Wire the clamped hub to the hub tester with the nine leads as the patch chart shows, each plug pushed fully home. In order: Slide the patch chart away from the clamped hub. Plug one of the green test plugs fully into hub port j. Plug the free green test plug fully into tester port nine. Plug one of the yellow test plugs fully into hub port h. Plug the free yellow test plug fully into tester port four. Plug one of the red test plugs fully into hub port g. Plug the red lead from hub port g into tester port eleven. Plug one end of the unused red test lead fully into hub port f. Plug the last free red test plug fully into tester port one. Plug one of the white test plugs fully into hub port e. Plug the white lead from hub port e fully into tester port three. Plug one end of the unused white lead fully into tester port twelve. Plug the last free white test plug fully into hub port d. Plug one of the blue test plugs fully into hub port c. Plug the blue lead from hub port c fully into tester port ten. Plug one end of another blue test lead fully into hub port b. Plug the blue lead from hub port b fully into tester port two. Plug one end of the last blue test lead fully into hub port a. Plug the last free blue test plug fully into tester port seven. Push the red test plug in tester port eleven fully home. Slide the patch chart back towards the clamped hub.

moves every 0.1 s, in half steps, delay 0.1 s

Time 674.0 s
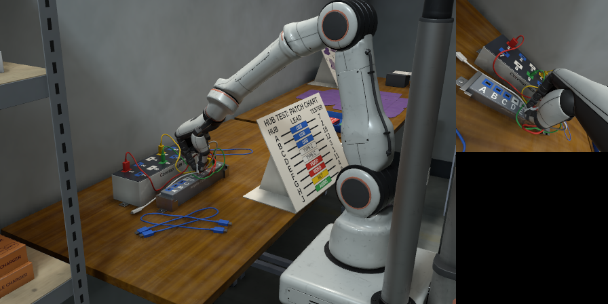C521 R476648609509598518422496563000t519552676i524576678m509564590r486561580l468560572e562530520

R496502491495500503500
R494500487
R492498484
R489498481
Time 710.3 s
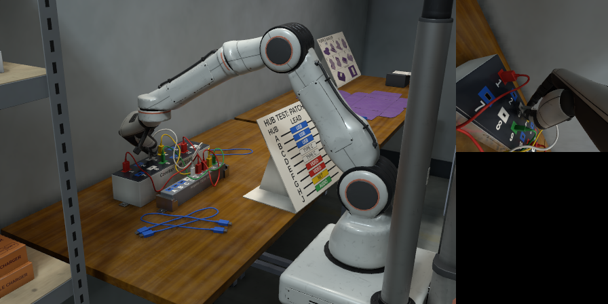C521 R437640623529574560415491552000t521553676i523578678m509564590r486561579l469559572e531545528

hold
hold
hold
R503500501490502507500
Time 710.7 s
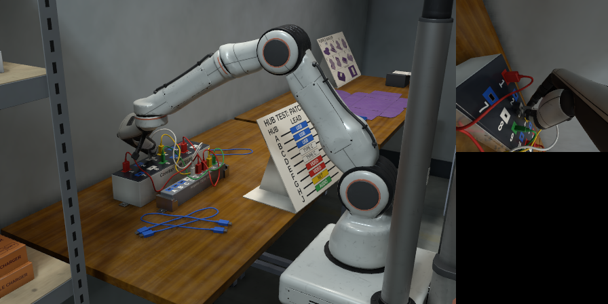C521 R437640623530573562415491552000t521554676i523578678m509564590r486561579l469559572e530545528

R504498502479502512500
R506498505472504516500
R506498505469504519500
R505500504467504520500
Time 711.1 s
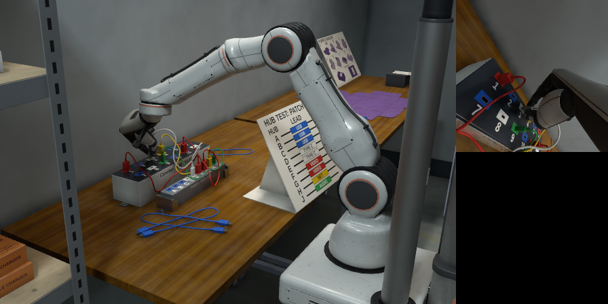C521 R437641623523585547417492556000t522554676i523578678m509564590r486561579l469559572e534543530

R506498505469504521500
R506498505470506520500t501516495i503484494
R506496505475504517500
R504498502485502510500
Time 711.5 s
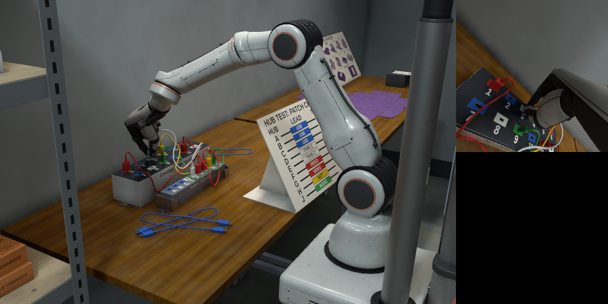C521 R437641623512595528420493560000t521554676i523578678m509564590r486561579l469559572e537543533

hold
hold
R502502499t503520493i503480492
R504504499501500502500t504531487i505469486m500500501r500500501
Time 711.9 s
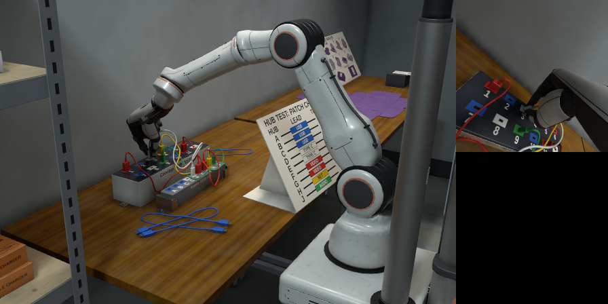C521 R437641623511596525420493560000t521554676i523578678m509564590r486561579l469559572e538543534

R504508499t505535485i507465483m499500500
R503512498
R505514497500500500500t505535485m500500499r500501499
R505516497501500502500i507465483
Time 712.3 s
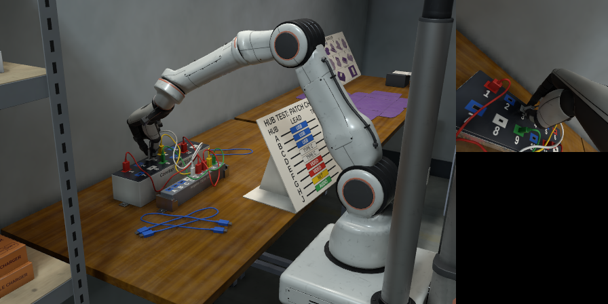C521 R437641623509596526420491560000t519555675i523578678m509564589r486561580l469559573e538542534

R506520498
R506520498
R506516498
hold
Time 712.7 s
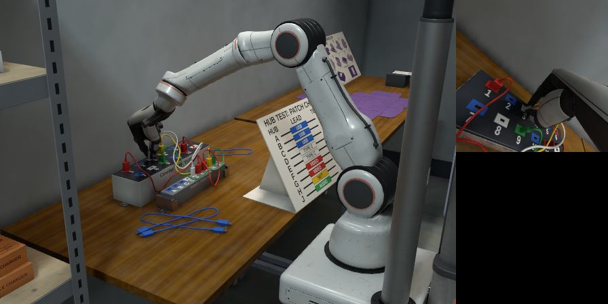C521 R438642623508596527420490560000t519555675i523578678m509564589r486561579l469559572e538542534

hold
R506512498t506530488i506469486
R506506498t505526490i505473488
R504502499t504523492i504475490
R504498499t504521493i504477491
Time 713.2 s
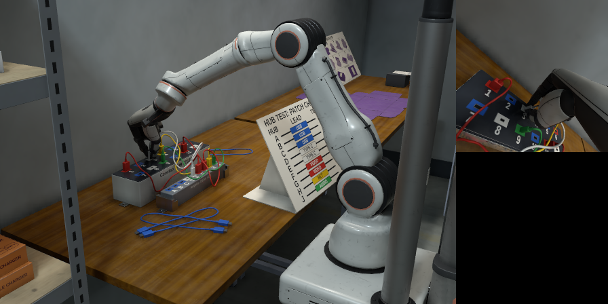C521 R438642623508596527421490560000t520555676i523578678m509564589r486561579l469559572e538542533

R506498498500500500500t504519493i504479492
Rt504519493
Rt503518494i503479493
Rt503517494i503480492
Ri503480493
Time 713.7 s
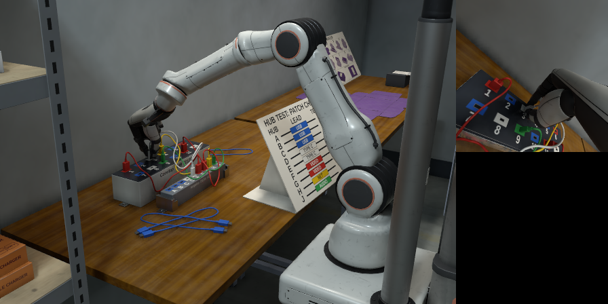C521 R438642623508596527420490560000t520555676i524579679m509564589r486561579l469559572e539542533

R503498498t503511496i502487495m500500503r499499502l501499502
Rt501500499i499499498m500499506r500496505l500499505
Rt501492500i498507499m500496512r500497508l501497509
R504498499t501491501i498507500m500498513l501498506
Rt501492501i499507500m499500511r500499504
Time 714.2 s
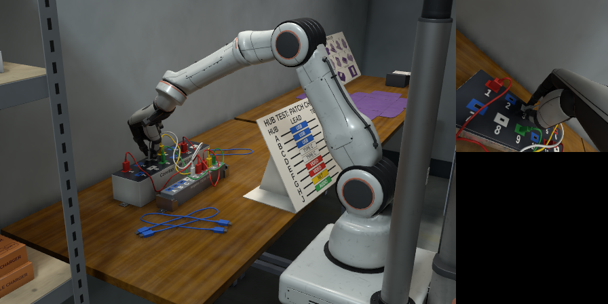C521 R438642623508596527420490560000t521551676i523583678m509561598r486558586l469557579e539542533

R502496499t500497501i499503501m499501507r500500503l500500502
Rm499501506r500500503l500500502
R499494498t500501500i500499500m500501504r500500503l500500502
R498488497m500501502r500500503l501500502
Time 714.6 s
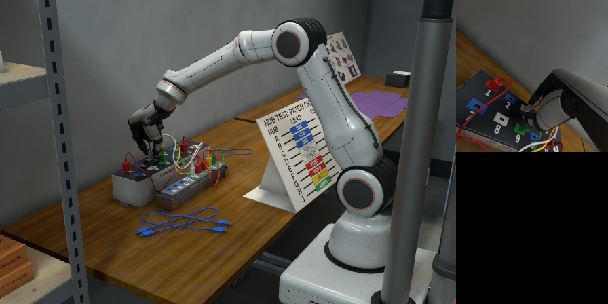C521 R438641623509596527421490560008t521546677i522588679m508562608r486558590l469556582e539542533

R498478494r500500503
R497468492m500500499l501499501
R495460489m500500498
R491444487m500499497
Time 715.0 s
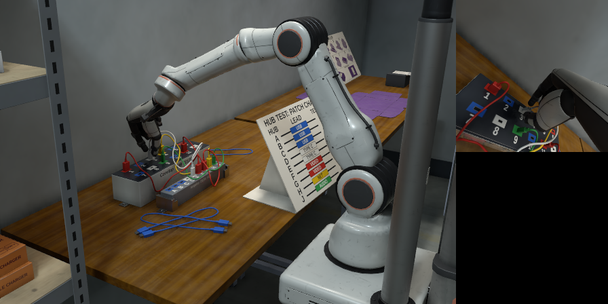C521 R437636622508596527421490560007t521546677i522587678m509562609r486557594l470556584e540540531

R491430487
R492428488
R496440491m500500499
R498462494
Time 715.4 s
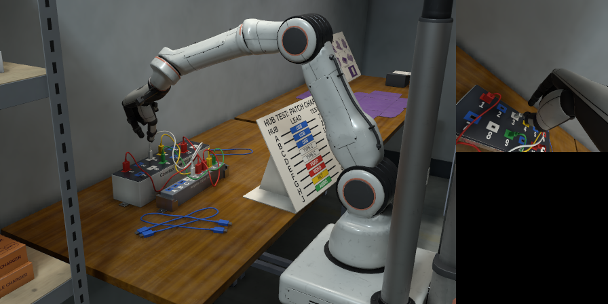C521 R435622619508596527421490560006t521546677i522586678m509562607r486557594l470555584e542539529

R502486499
hold
hold
hold
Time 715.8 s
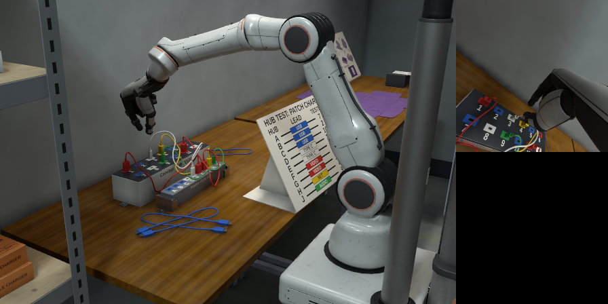C521 R435619619509596527421490560007t521546677i522586678m509562606r486557594l470555584e542538529

B500496500
B500490500
B500482500
B499474501
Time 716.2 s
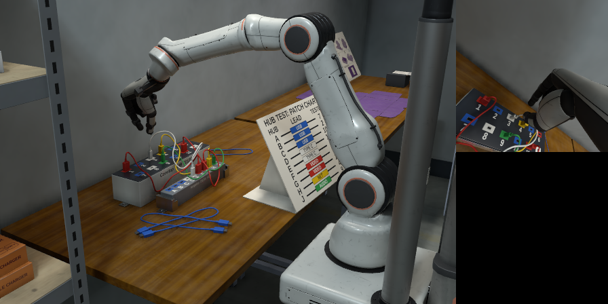C521 R436619621509596527421490560007t521546677i522586678m509562606r486557594l470555584e545538532

B499466501
R504498502 B499461501
B499455500
B499450500
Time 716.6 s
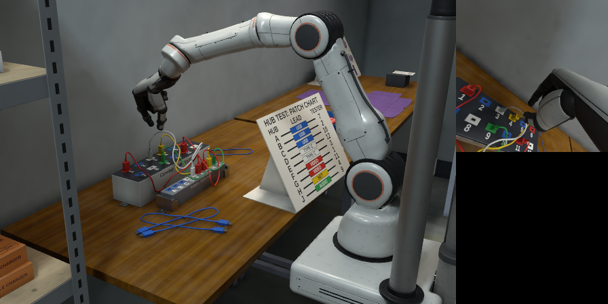C521 R444619633509596527420490560007t521546677i522586678m509562606r486557594l470555584e554538546

B499444501
B499439501
B499435501
B499434501
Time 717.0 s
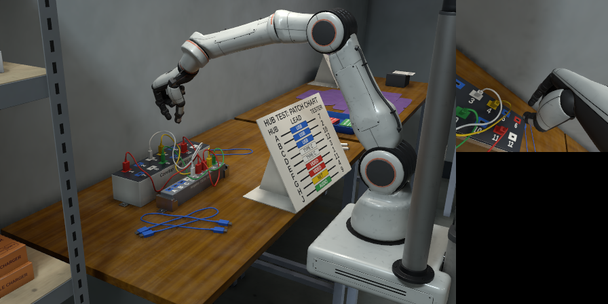C521 R458619654509596527420490560007t521546677i522586678m509562606r486557594l470555584e568538567

B499430501
B498429501
B498429501
B499429501
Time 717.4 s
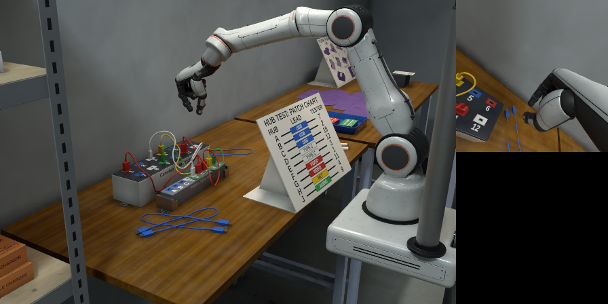C521 R475619679508596527420490559007t521546677i522586678m509562606r486557594l470555584e586538592

B499429501
B499432501
B499435501
B499437501
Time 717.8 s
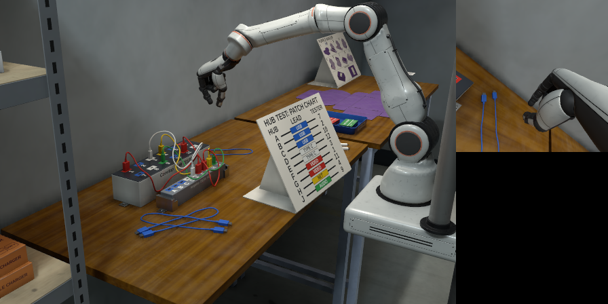C521 R491619704508596527420490559007t521546677i522586678m509562606r486557594l470555584e602538617

B498441501
B498446501
B499453501
B500459501
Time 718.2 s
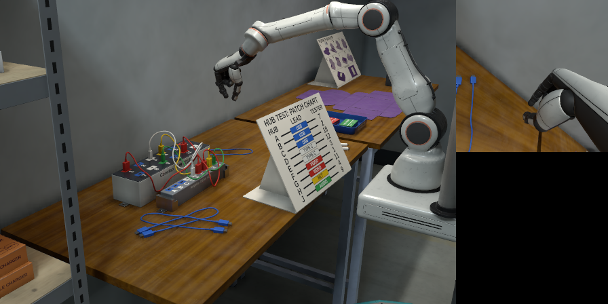C521 R505619724508596527420490559007t521546677i522586678m509562606r486557594l470555584e615538637

B500465500
B499471500
B499478500
B500486500
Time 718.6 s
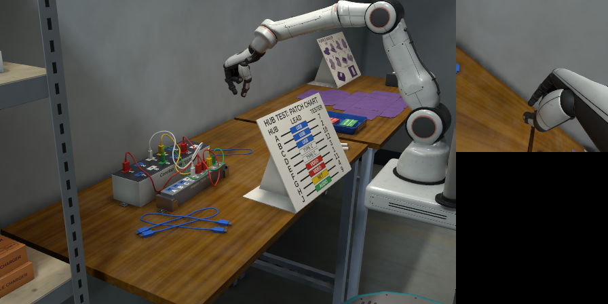C521 R513619736508596527420490559007t521546677i522586678m509562606r486557594l470555584e623538648

B500494500
hold
hold
hold
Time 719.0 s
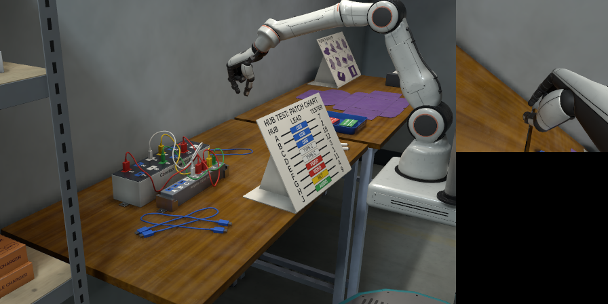C521 R514619738508596527420490559007t521546677i522586678m509562606r486557594l470555584e623538649

hold
R524506489494488502500
R548514478488474503500
R557510474486470504500
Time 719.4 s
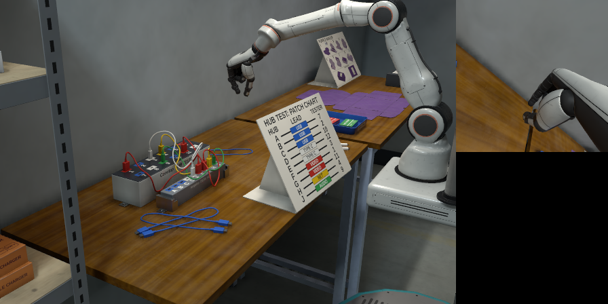C521 R517621736506597525416492554006t521546677i522586678m509562606r486557594l470555584e628536648

R554506474485470503500
R553506475485470503500
R553504475485470503500
R555502471484468501500
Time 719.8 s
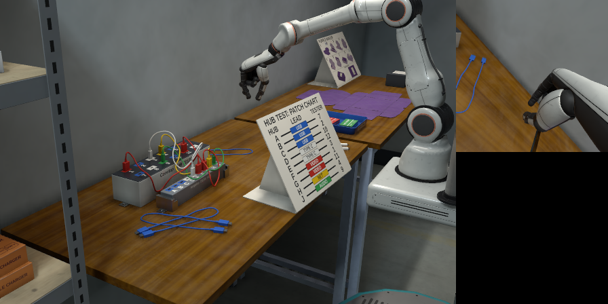C521 R528623730500599517406494534006t521546677i522586678m509562606r486557594l470555584e636533647

R559504466483462499500
R567506463483456499500
R575508460483452497500
R585516454482444495500
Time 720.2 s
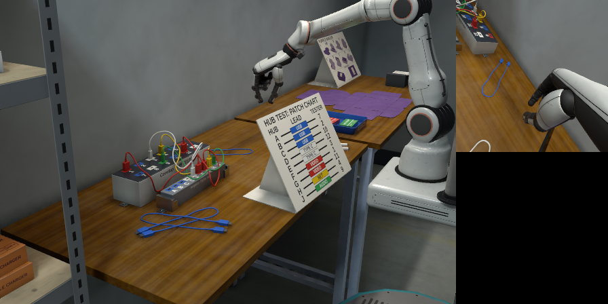C521 R541625722497600506400497506006t521546677i522586678m509562606r486557594l470555584e642532647

R595528452483436492500
R605538452483432489500
R609546454482430488500
R609552459486430486500
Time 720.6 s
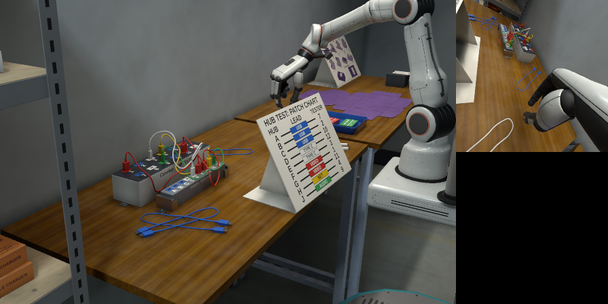C521 R562632712502600497409501459006t521546677i522586678m509562606r486557594l470555584e642533652

R612558467487430484500
R611558475490434485500
R608560482492436484500
R600562484495442484500
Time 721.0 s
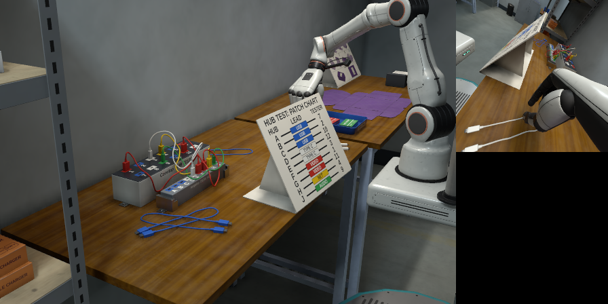C521 R587644705513599495441504420006t521546677i522586678m509562606r486557594l470555584e640536658

R580558488496456486500
R551548490496476491500
R524536493498490494500
R509518496
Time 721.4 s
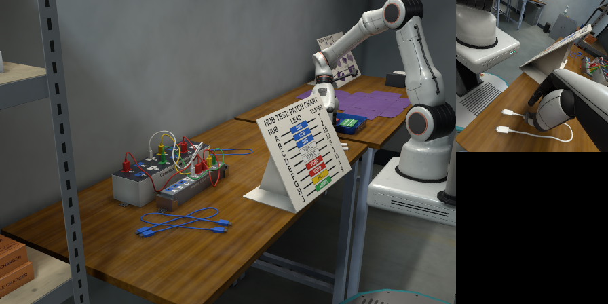C521 R601656703520598498465505407006t521546677i522586678m509562606r486557594l470555584e638538662

hold
R502498499500500500500
hold
R506500498498502501500
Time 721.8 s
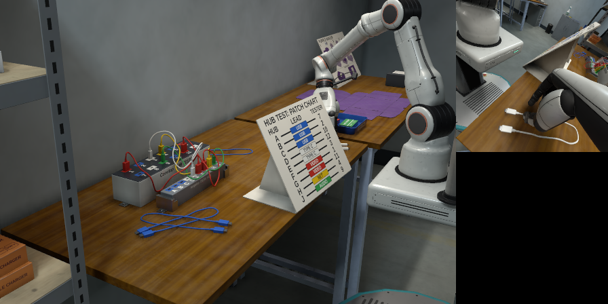C521 R602657703521598498465505406006t521546677i522586678m509562606r486557594l470555584e638538662

R521508496494504502500
R536514493491504504500
R542516494491506504500
R534514494492506503500
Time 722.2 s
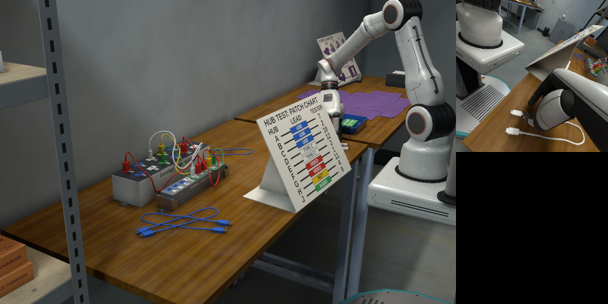C521 R608660701519598491462499407006t521546677i522586678m509562606r486557594l470555584e640538664

R521514496494502502500
R506512498
hold
hold
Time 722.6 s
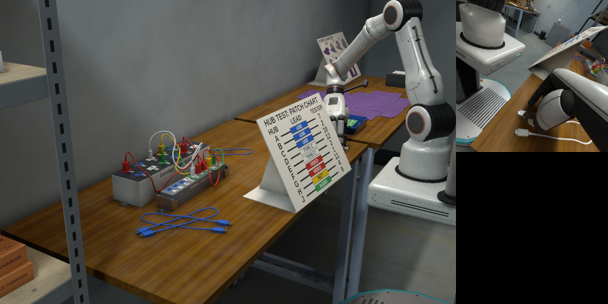C521 R610663701518598488461496408006t522547677i522586678m509562606r486557594l470555584e641539666

R502500499
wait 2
R501502502t499499500
R501502504
R503504508
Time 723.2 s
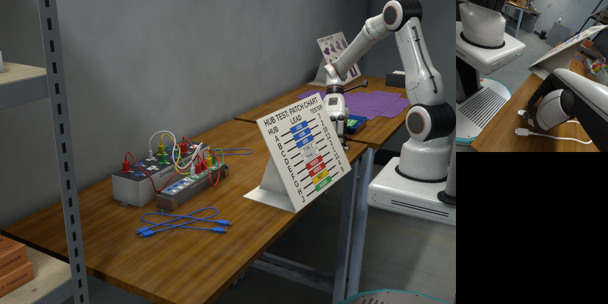C521 R610663701518598489461496408006t522547676i522586678m509562606r486557594l470555584e641540667

R503504508
R503506508
R502506506
hold
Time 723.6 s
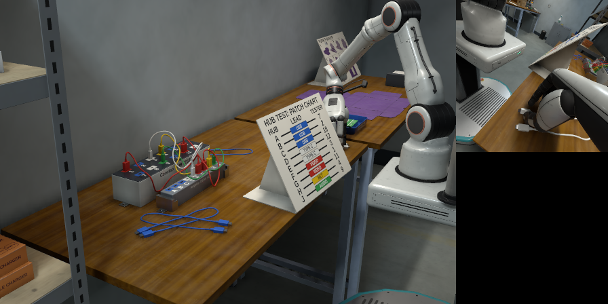C521 R611664703518598489461496408006t521547676i522586678m509562606r486557594l470555584e640541669

hold
Rt499498501
hold
Ri502497500
hold
Ri502496500
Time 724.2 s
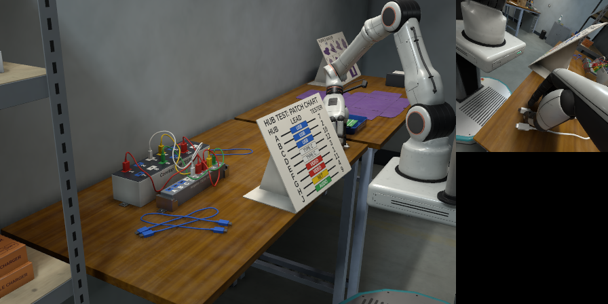C521 R611664703518598489461497408004t521547677i524584678m509562606r486557594l470555584e640541668

Ri502495500
Ri502495499
Ri502494499
Ri501494498
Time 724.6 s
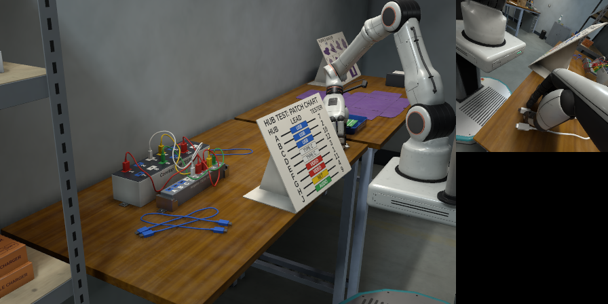C521 R611664703518598489461497408001t521547677i526578677m509562606r486557594l470555584e640541668

Ri501496499
Ri501496499
Ri501495498
Ri501494498
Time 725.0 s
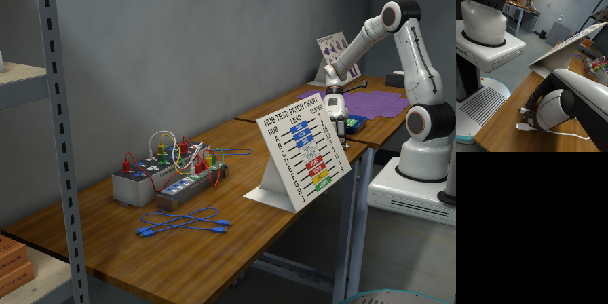C521 R611664703518598489461497408000t521547677i527575677m509562606r486557594l470555584e640541668

Ri501494498
Ri501494498
Ri501495498
Ri501497499
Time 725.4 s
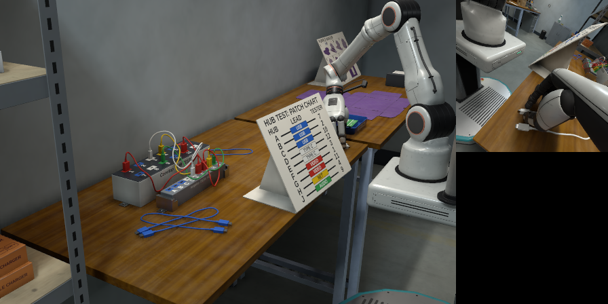C521 R611664703518598489461497408000t521546677i529572676m509562606r486557594l470555584e640541668

R501504502i501499499
R501504502502500499500i501501500
R502504503504500499500i500502500
Ri499502501
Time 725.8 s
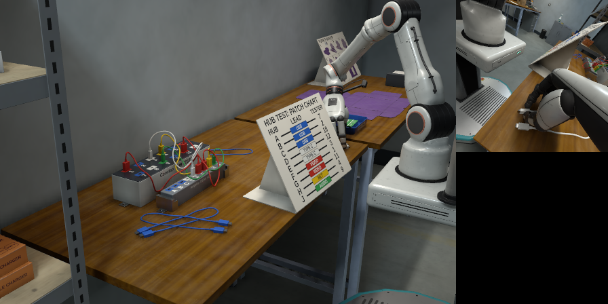C521 R611664704518598490461498408000t522547677i530574676m509562606r486557594l470555584e640540668

R502502503502500499500
Ri499499500
R501502502i499496499
R501502502i499495499
